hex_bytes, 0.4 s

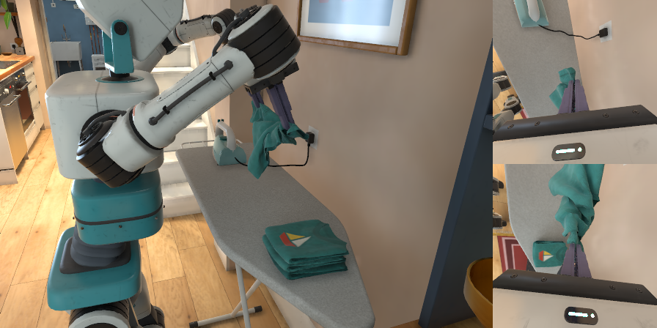R 111 249 893, 39 91 14, 85 -41 32, 3. L 44 252 1135, 40 91 13, 87 -42 25, 3. Base. Camera 1434, 1 38 93, 100 -2 0

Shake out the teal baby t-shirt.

7F795962F6AE7FC834FD28248E95F66B280D7B7FDC800800800
